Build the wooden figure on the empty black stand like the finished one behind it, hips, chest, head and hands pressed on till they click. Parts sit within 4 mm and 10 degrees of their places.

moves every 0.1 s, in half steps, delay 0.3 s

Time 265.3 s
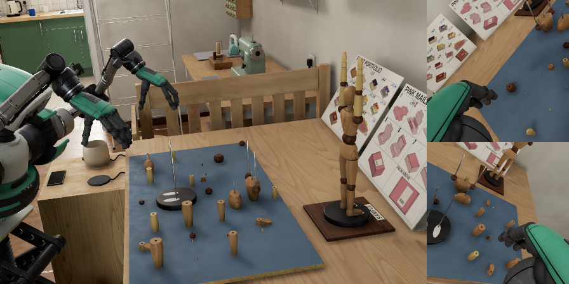C521 R426605536500600500599500483096t515488623i521606624m504606625r487607622l472604602e364590471 L446617642499600500402499518096t515512623i521394624m504394625r487393622l472396602e377621696

hold
R497494501 L497494501
R496482500e506496501 L497482501e501490498
R495466502499500497500e508486502 L496466500499500497500e499476497
R495452502e504470505 L496452500e495458497
R493446501e499462506 L493446501e496452495
R496442500e498460508 L496440503e504452493
R500450500e496460507 L500448500e504456493
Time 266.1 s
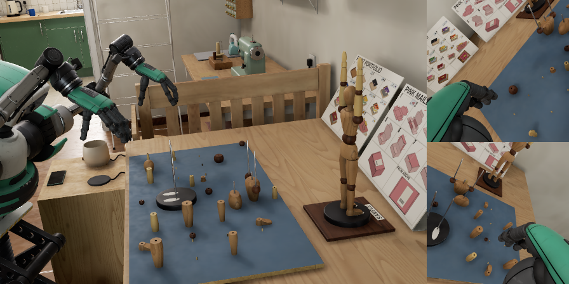C521 R425599537501600500599499483096t515488623i521606624m504606625r487607622l472604602e365587471 L445611642500600500402501518096t515512623i521394624m504394625r487393622l472396602e377617696

R503452499e494458506 L503452499e499456493
R501454498e491456504 L501454498e493452496
R498452499e490454506 L500452500e493452496
R500454500e490456506 L498454499e496454495
R502460501e493460505 L500460500e497460496
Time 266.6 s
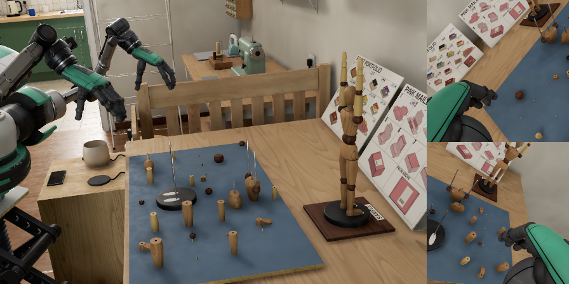C521 R425585537501600500599499483096t515488623i521606624m504606625r487607622l472604602e364576473 L445597642501600499402501518096t515512623i521394624m504394625r487393622l472396602e377604694

R503464499e493462505 L502462501e496462495
R503462499e491460504 L502462501e496460495
R500462500e493462505 L500462500e497462494
R500458500e494460506 L501458498e500462491
R503456499500500500500e494458506 L503456499e503460490
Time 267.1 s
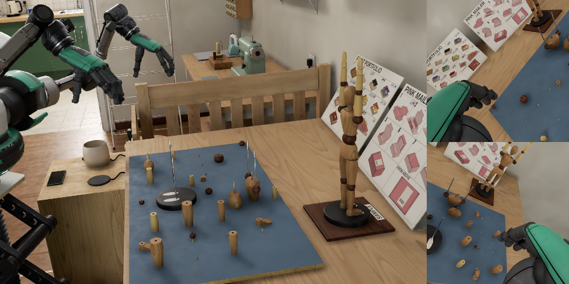C521 R425575537501600500599499483096t515488623i521606624m504606625r487607622l472604602e362566475 L445586642500600500402500518096t515512623i521394624m504394625r487393622l472396602e376594693

R503460499e494460506 L503460499502500501500e500460491
R503472499e495466502 L503472499e497466494
R503486499 L503486499e501484494
R503498499499500502500 L502498501499500502500e502500496
Le507508495
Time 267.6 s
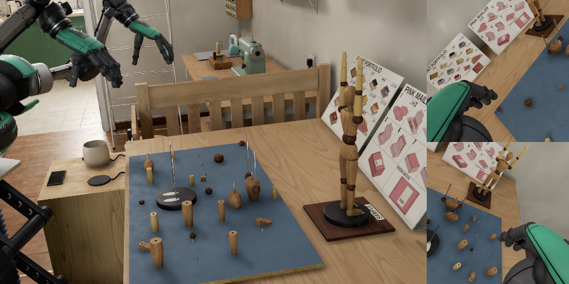C521 R426565537500600500599500483096t515488623i521606624m504606625r487607622l472604602e360556476 L446576642500600500402500518096t515512623i521394624m504394625r487393622l472396602e376584691

hold
hold
hold
hold
B502497502
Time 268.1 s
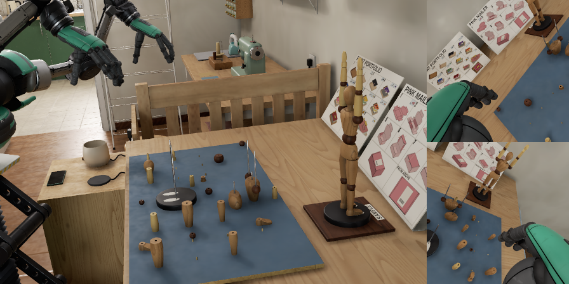C521 R427565536499600499599501483096t515488623i521606624m504606625r487607622l472604602e360555476 L446577642499600500402499518096t515512623i521394624m504394625r487393622l472396602e377585690

B505490504
B510482508
B514474512
L501496489 B519466516
B523459518
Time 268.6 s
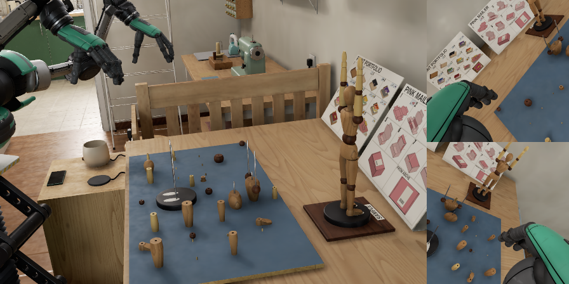C521 R428565535500600499599500484096t515488623i521606624m504606625r487607622l472604602e363555473 L446577641499600499402499517096t515512623i521394624m504394625r487393622l472396602e376585687

B526453521
B529449524
B532444526
B535440528
B537437529
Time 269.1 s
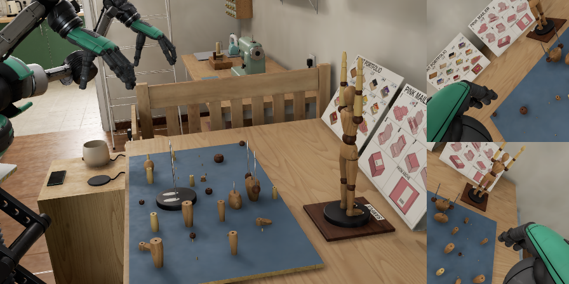C521 R439565520500600499600500491096t515488623i521606624m504606625r487607622l472604602e378555454 L450576627499600500401499511096t515512623i521394624m504394625r487393622l472396602e377585669

B538435530
B538434530
B537434530
B537436530
B536438529
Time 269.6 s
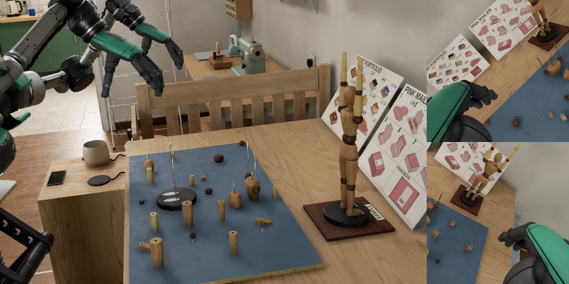C521 R458565499500600499600500501096t515488623i521606624m504606625r487607622l472604602e404555428 L458576606499600500400499501096t515512623i521394624m504394625r487393622l472396602e381585641

B534441527
B531445525
B528450523
B525455521
B521462518
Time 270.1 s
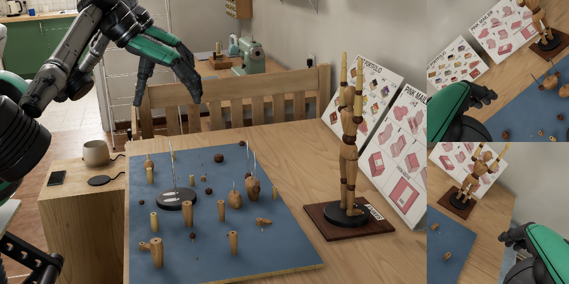C521 R478565480500600500599500511096t515488623i521606624m504606625r487607622l472604602e431555404 L468576587499600500400499491096t515512623i521394624m504394625r487393622l472396602e388585615

B517469514
B513477510
R497498505500500500500 B509484507
B504492504
hold
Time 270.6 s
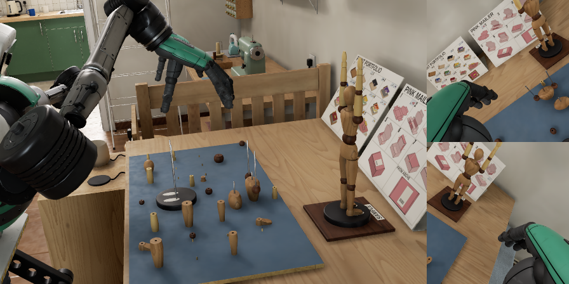C521 R491565470500600500599500516096t515488623i521606624m504606625r487607622l472604602e448555392 L474576576499600500401499485096t515512623i521394624m504394625r487393622l472396602e393585599

R494496503
hold
hold
hold
hold
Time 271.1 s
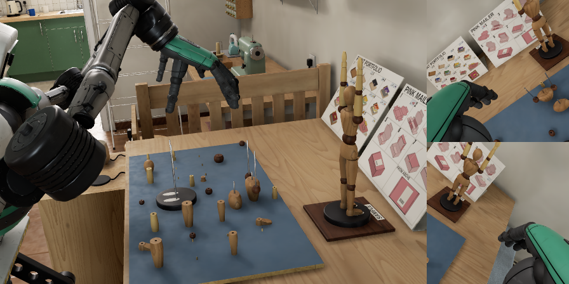C521 R491565470500600500599500517096t515488623i521606624m504606625r487607622l472604602e450555391 L474576576500600499401499484096t515512623i521394624m504394625r487393622l472396602e393585598

hold
hold
hold
Li499500500m500504500
Li498500500m500524497r500516501l500505502
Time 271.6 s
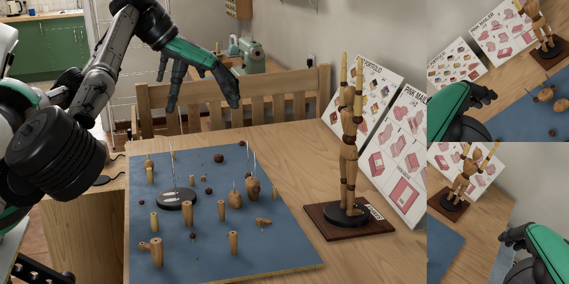C521 R492565470500600500599500517096t515488623i521606624m504606625r487607622l472604602e450555391 L475576576499600500401499484096t515512623i521394624m504394625r487393622l472396602e393585598

Li496500500m501551480r500543492l502529507
Li495500500m502556456r502563465l506558492
Lm502536456r503550448l507560464
Lm501514472r503524456l505536452
Lm501503491r501504478l501509468
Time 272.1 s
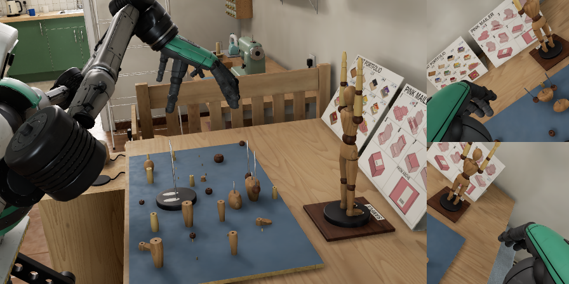C521 R492565470500600500599500517096t515488623i521606624m504606625r487607622l472604602e450555391 L475576576499600500401499484078t515512623i517394624m505443606r488436613l474425609e393585598

Lm500501495l500499488
Lt500499500i500502500r500500496l500499495
L498504495500504500500t500493501i500507501
L497510489498508499500t500488502i500512501
L492522480497516501500t500485501m500500499
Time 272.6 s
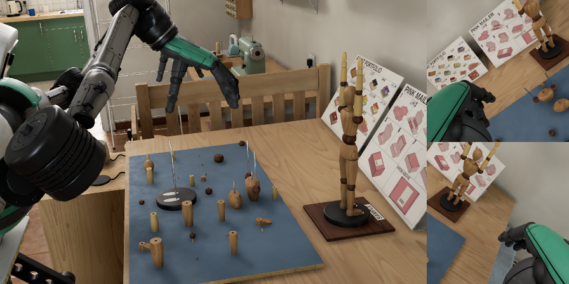C521 R492565470500600500599500517096t515488623i521606624m504606625r487607622l472604602e450555391 L475576576499600500401499484070t515512623i515397625m506456576r490460569l479461562e393585598

L491536470496524500500t500487500
L487546459494532499500t500490500i500506499
L486552454493538501500t500489500i500509500
L482556452493540501500t500488500i500510500
L485556451493540501500t500490500i500511500
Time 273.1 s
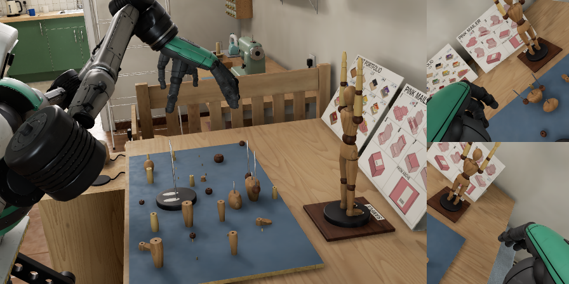C521 R492565470500600500599501517096t515488623i521606624m504606625r487607622l472604602e450555391 L473583570499600497400499500046t515494624i515410626m506456574r490460566l478461559e388587599

L485556451492540503500t500491500i500511500
L485554451489540503500t500499499i500504499
L484556453491540504500t501485497i501516497m500500498r500499498l501500499
L484556453491540504500t500499500i500503500m500500501r500499500l501500500
L484556453491540504500t499498501m500500501
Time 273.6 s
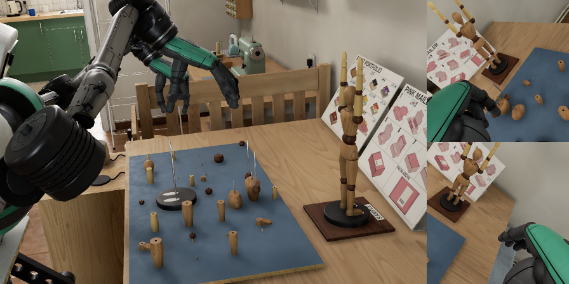C521 R492565470500600500599500517096t515488623i521606624m504606625r487607622l472604602e450555391 L468597557496599491406499535024t515480624i516426626m506456574r490460566l478461559e381590600

L485554451491540504500t500491499i501509498m500500499r500500499l500500499
L485554451493540505500t499501500i499498500m500500501r499500500l500500501
L485554451493540505500t500502500m500500501
L485554451492540507500m500500501r500500501l500500501
L487556452494540508500
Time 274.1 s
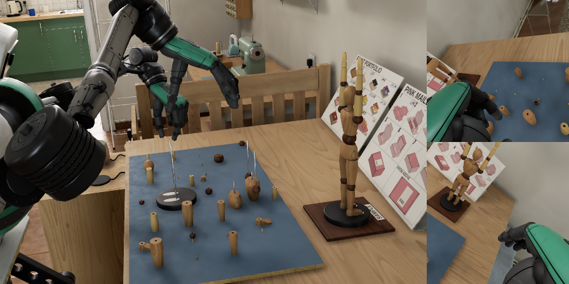C521 R492565470500600500599500517096t515488623i521606624m504606625r487607622l472604602e450555391 L464611545488598487424499565009t515471623i516437624m506456573r490460565l479461559e382595599

L487556452494540508500e537534481
L488554451494540508500e537532481
L486554450495540509500e540534476
L486554450496540507500
L488554451498540508500
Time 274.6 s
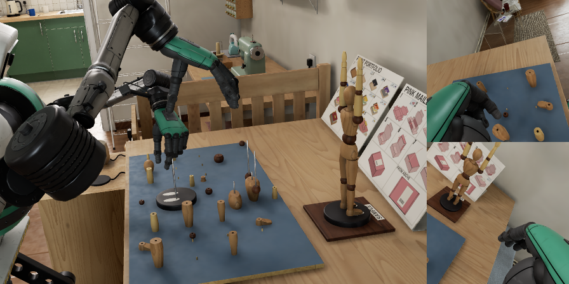C521 R492565470500600500599500517096t515488623i521606624m504606625r487607622l472604602e450555391 L460625533477596487451500587019t515477624i515429625m506456574r490460566l479461560e390604595

L488556451498540508500
L488554451498540508500
L486556450498540508500
L485556447500538509500
L485556447500538509500
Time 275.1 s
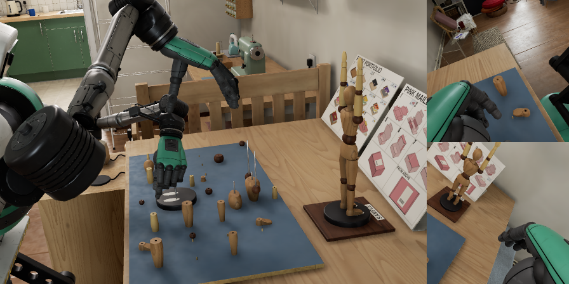C521 R492565470500600500599500517096t515488623i521606624m504606625r487607622l472604602e450555391 L456639521467594495485500599020t515477624i515429625m506456574r490460566l479461560e401614587

L488552451501536507500
L489546456500534504500
L491536466501524503500
L493524478501516503500
L497510489
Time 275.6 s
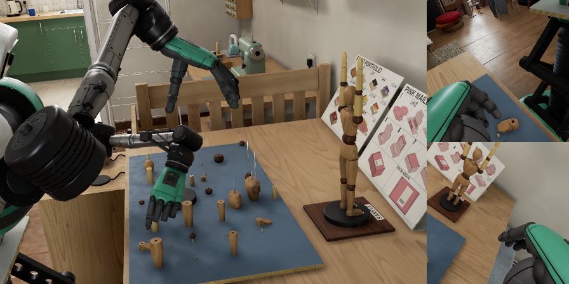C521 R492565470500600500599500517096t515488623i521606624m504606625r487607622l472604602e450555391 L453652509461592507517500598020t515477624i515429625m506456574r490460566l479461560e411621575

hold
L500500500
hold
hold
L493506496498504499500
L488514493
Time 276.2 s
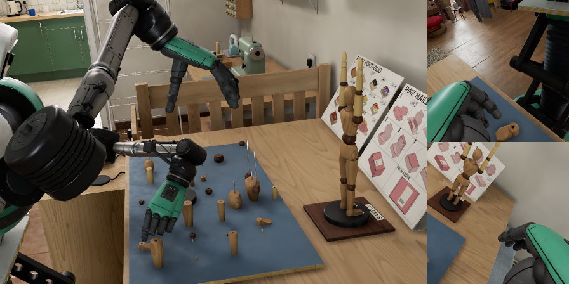C521 R492565470500600500599500517096t515488623i521606624m504606625r487607622l472604602e450555391 L452656506460591510524500597020t515477624i515429625m506456574r490460566l479461560e413622572

L486526493501504498500
L488534493501502498500t500497500i500503500
L492532494t500495500i500505500
L496524498
L500512500t500496499i500504499r500500499
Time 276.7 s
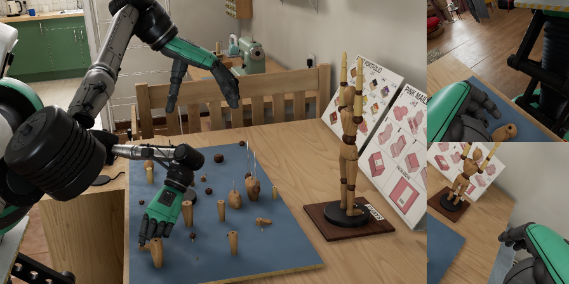C521 R492565470500600500599500517096t515488623i521606624m504606625r487607622l472604602e450555391 L449660505461592511527500596019t515477624i515429625m506456574r490460566l479461560e411624572

Lt500499500i500502500r499500500
Lt500498499i500503499
Lt500493499i501507499m500500497r500500498l500500498
L500500500t501489497i502511497r500500497l501500497
Lt500489497m500500497
Lt500493498m500500497r500500497l501499497
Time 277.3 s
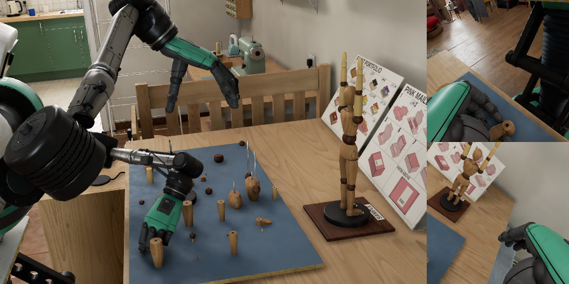C521 R492565470500600500599500517096t515488623i521606624m504606625r487607622l472604602e450555391 L449664504461592511527500596010t515471624i516437625m506456574r490460566l479461560e411625571

Lt500496499i500504499m500500497r500500497
Li500505499m500500497l500500498
Lt501495499m500500497r500500497l500500498
Lt501494499i500506498m500500497l500500498
Lt501493499i501507498m500500497r500499497l500499498
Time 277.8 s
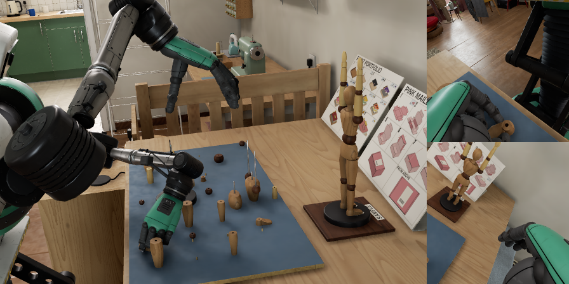C521 R492565470500600500599500517096t515488623i521606624m504606625r487607622l472604602e450555391 L449664504461592511527500596005t515468623i516439624m506456569r490460561l479460555e411625571

Lm500500497l500499498
L500496500t501492498i501507498r500499498l500499498
L500488500i501508498m500499498r500499498
L500482500t501491498i501509498l500499499
L500480500500496500500m500499499r500499499
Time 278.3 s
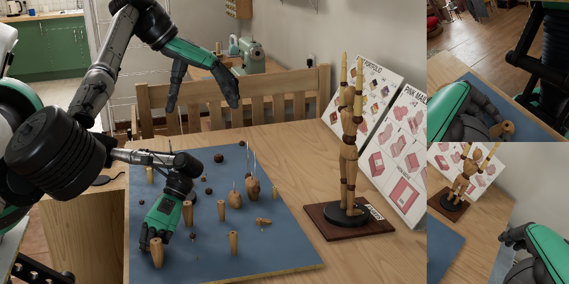C521 R492565470500600500599500517096t515488623i521606624m504606625r487607622l472604602e450555391 L449664504461592511527500596004t515467624i516440624m506456564r490459558l478459552e411625571

L499480502500488500500t501490498i501510497r500498499
L500478504500478500500t501489497i501511496
L502476510500470500500i502512496
L503472515500464500500
L505470521500460500500t501488496
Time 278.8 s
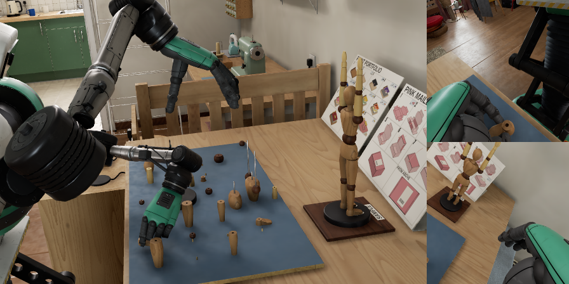C521 R492565470500600500599500517096t515488623i521606624m504606625r487607622l472604602e450555391 L449659505461592508519500598004t515467624i516440625m507455563r490457556l478458551e410624573

L506468523499458502500e461480543
L505468525499458502500
L507468529500460500500
L507468529500460500500
L508468531500460500500
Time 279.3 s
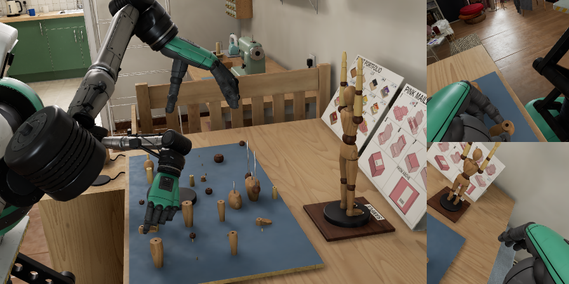C521 R492565470500600500599501517096t515488623i521606624m504606625r487607622l472604602e450555391 L451651509460591494485500599004t515467624i516440625m507455563r490457556l478458551e401620583

L509468534500460500500
L509468534500460500500
L509468534500458500500
L509470534500458500500
L511470535500460500500
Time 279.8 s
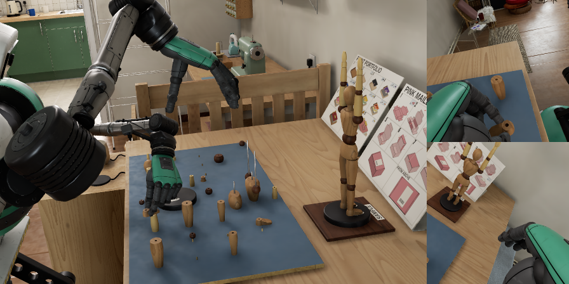C521 R492565470500600500599500517096t515488623i521606624m504606625r487607622l472604602e450555391 L453643517465591480452500588004t515467624i516440625m507455563r490457556l478458551e390614591

L512470533500460500500
L512470533500460500500
L510472532500460500500
L510472532500460500500
L511472531500460500500
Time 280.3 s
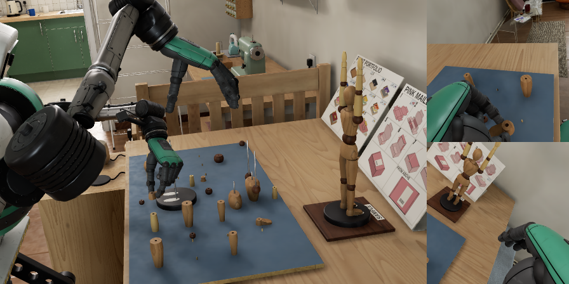C521 R492565470500600500599501517096t515488623i521606624m504606625r487607622l472604602e450555391 L456636525474591469424500565004t515467624i516440625m507455563r490457556l478458551e379604598

L511472531500460500500
L509474530500460500500
L510474528500460500500
L510474528500458500500
L510476528500458500500
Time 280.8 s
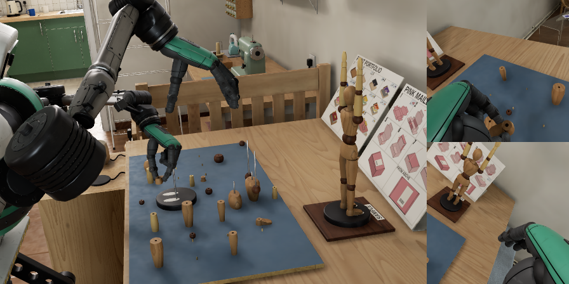C521 R492565470500600500599501517096t515488623i521606624m504606625r487607622l472604602e450555391 L460629532486591462406500535004t515467624i516440625m507455563r490457556l478458551e370591601

L508478527501460498500
L509478525501460498500
L508478524500460500500
L508478524500458500500
L508480524500458500500
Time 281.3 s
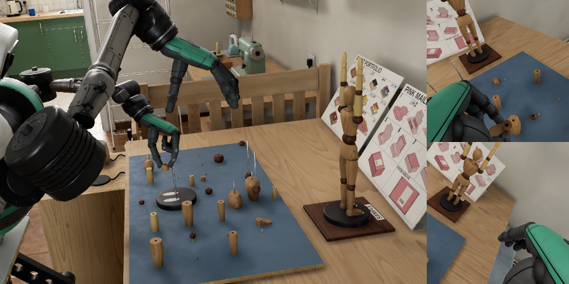C521 R492565470500600500599500517096t515488623i521606624m504606625r487607622l472604602e450555391 L463624539500591459400500499004t515467624i516440625m507455563r490457556l478458551e364580601

L507482522500458500500
L507484522500460500500
L504484522500460500500
L502484522500458500500
L502486522500458500500
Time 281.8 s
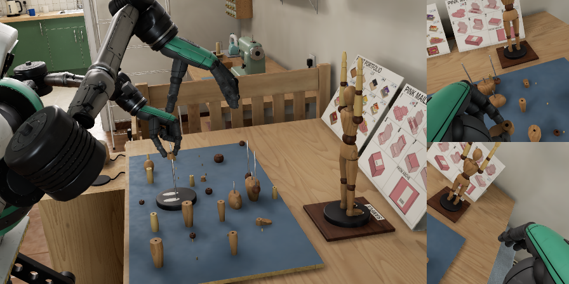C521 R492565470500600500599500517096t515488623i521606624m504606625r487607622l472604602e450555391 L465619545514591462407500464004t515467624i516440625m507455563r490457556l478458551e362578601

L501488519500460500500
L500488521500460500500
L500490521500458500500
L498492521500458500500e538544497
L496492520500460500500
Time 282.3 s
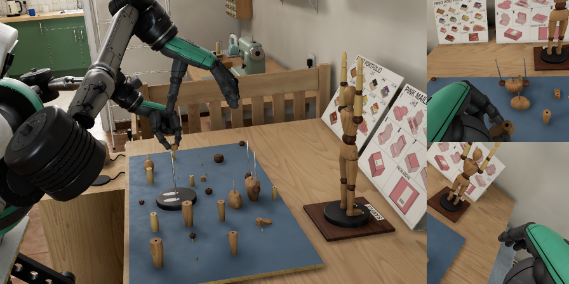C521 R492565470500600500599500517096t515488623i521606624m504606625r487607622l472604602e450555391 L466615551527591469425500434004t515467624i516440625m507455563r490457556l478458551e367585602

L496492520500460500500
L493496521500460500500
L492498523502458501500
L491498522502458501500
L491498522500460500500e537516490
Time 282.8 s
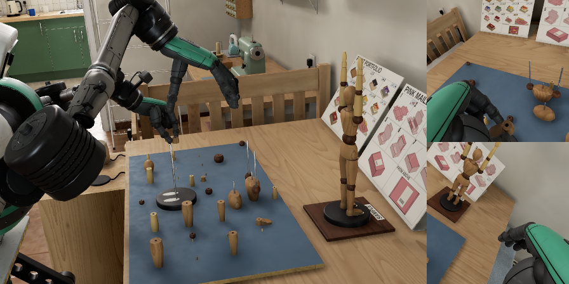C521 R492565470500600500599500517096t515488623i521606624m504606625r487607622l472604602e450555391 L466613557536591480453500412004t515467624i516440625m507455563r490457556l478458551e377595600

L489500526500460500500e524492497
L487502525500462500500e517462502
L485502524499464502500e507438508
L485502524499466502500e503428508
L484502526500468500500e497432505
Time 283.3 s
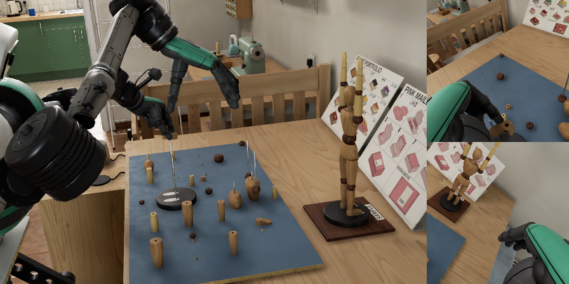C521 R492565470500600500599500517096t515488623i521606624m504606625r487607622l472604602e450555391 L464613563541591494486500401004t515467624i516440625m507455563r490457556l478458551e384596599

L485504524500470500500e499442502
L488504519499478502500e500462500
L492502511499486502500e500478500
hold
L499500502500498500500
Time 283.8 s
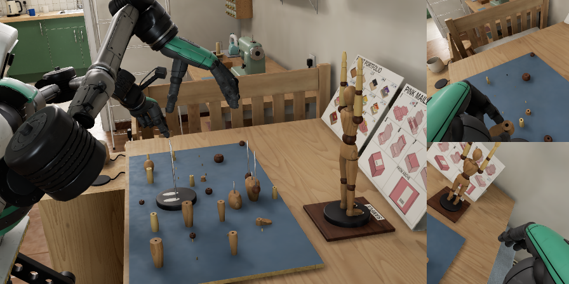C521 R492565470500600500599500517096t515488623i521606624m504606625r487607622l472604602e450555391 L460614570541591505513500401004t515467624i516440625m507455563r490457556l478458551e384581600

L500500500
hold
hold
hold
L499506497503498499500
L499514497504494497500e507490499
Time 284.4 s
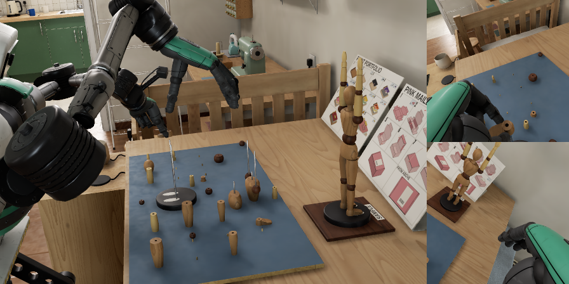C521 R492565470500600500599500517096t515488623i521606624m504606625r487607622l472604602e450555391 L460614571540591506516500401004t515467624i516440625m507455563r490457556l478458551e384580600

L498518499
L500516500
L500518500
L500524500
L500538500
L498558499t502489497i502512496
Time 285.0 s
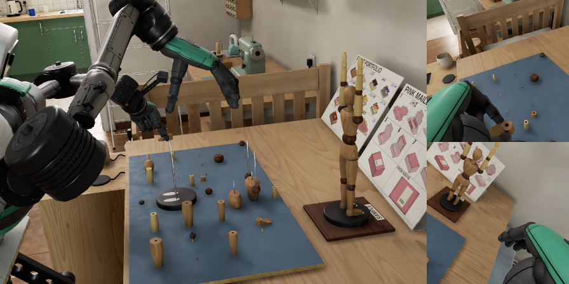C521 R492565470500600500599500517096t515488623i521606624m504606625r487607622l472604602e450555391 L460618570541591509518501402004t515467624i516440625m507455563r490457556l478458551e385579600

L498582499
L500602500
L500610500
L500608500e516524495
L498596499e519518494
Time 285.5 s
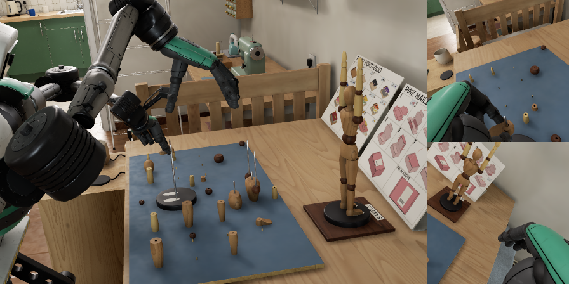C521 R492565470500600500599500517096t515488623i521606624m504606625r487607622l472604602e450555391 L460632570541591509519501402004t516467624i516440625m507455563r490457556l478458551e385584600

L498580499
L498556499
L500534500
L500516500
hold
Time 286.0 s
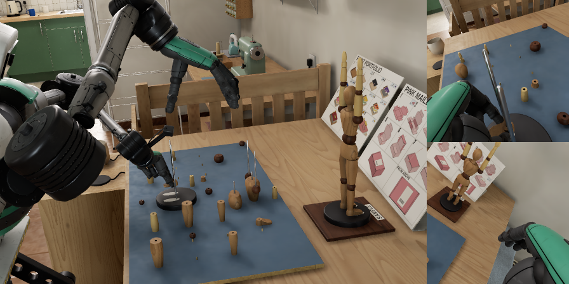C521 R492565470500600500599500517096t515488623i521606624m504606625r487607622l472604602e450555391 L459657570541591509519501402004t516467624i516440625m507455563r490457556l478458551e389589599

hold
hold
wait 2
L500498500
hold
L500498500
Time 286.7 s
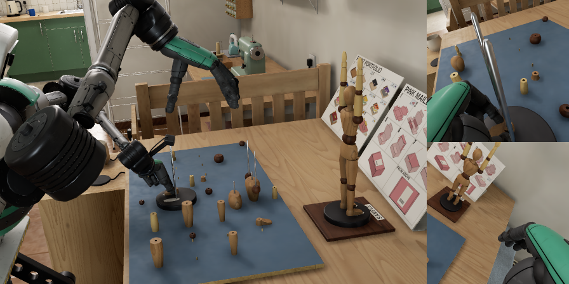C521 R492565470500600500599500517096t515488623i521606624m504606625r487607622l472604602e450555391 L459660570541591509519501402004t516467624i516440625m507455563r490457556l478458551e390590598

L500498500
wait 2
Lt501494498i501506498
Lt500501500i500501500
Li500499500
Lt500501500i500498500
Lt500502500i500498500
Lt500503500i500497500
hold
Lt500502500m500501504r500502504l501502502
Li500498500m500502507l500501503
